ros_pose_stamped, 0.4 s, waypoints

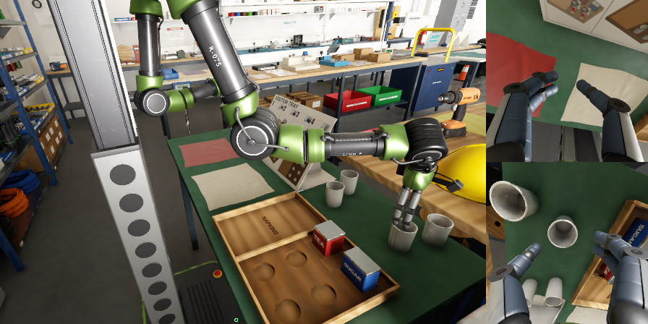R 541 -468 124, 0 -2 -100, -92 -38 1, 78, tips 0 -49 146, 12 47 146, -12 47 147. L 354 222 128, 0 0 -100, 18 -98 0, 27, tips 0 23 146, 12 -21 147, -12 -21 147. Base. Camera -44 -798 579, 33 82 -47, 92 -39 -4
right_pose: {position: {x: 0.5412, y: -0.4681, z: 0.1237}, orientation: {x: 0.831, y: -0.556, z: 0.007, w: 0.009}}
right_gripper: {position: 0.0785}
right_thumb: {thumb_x: 0.0000, thumb_y: -0.0486, thumb_z: 0.1458}
right_index: {index_x: 0.0115, index_y: 0.0469, index_z: 0.1465}
right_middle: {middle_x: -0.0115, middle_y: 0.0470, middle_z: 0.1468}
left_pose: {position: {x: 0.3542, y: 0.2218, z: 0.1276}, orientation: {x: -0.996, y: -0.092, z: -0.001, w: 0.001}}
left_gripper: {position: 0.0274}
left_thumb: {thumb_x: 0.0000, thumb_y: 0.0231, thumb_z: 0.1456}
left_index: {index_x: 0.0115, index_y: -0.0214, index_z: 0.1466}
left_middle: {middle_x: -0.0115, middle_y: -0.0214, middle_z: 0.1466}
base: {forward: 0.0000, left: 0.0000, turn_left: 0.000}

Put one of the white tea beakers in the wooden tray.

right_pose: {position: {x: 0.5491, y: -0.4650, z: 0.1157}, orientation: {x: 0.835, y: -0.550, z: 0.002, w: 0.001}}
right_gripper: {position: 0.0790}
right_thumb: {thumb_x: 0.0000, thumb_y: -0.0489, thumb_z: 0.1457}
right_index: {index_x: 0.0115, index_y: 0.0472, index_z: 0.1464}
right_middle: {middle_x: -0.0115, middle_y: 0.0474, middle_z: 0.1468}
left_pose: {position: {x: 0.3537, y: 0.2223, z: 0.1277}, orientation: {x: -0.996, y: -0.087, z: 0.000, w: 0.004}}
left_gripper: {position: 0.0278}
left_thumb: {thumb_x: 0.0000, thumb_y: 0.0235, thumb_z: 0.1461}
left_index: {index_x: 0.0115, index_y: -0.0217, index_z: 0.1467}
left_middle: {middle_x: -0.0115, middle_y: -0.0217, middle_z: 0.1467}
base: {forward: -0.0004, left: 0.0001, turn_left: 0.000}
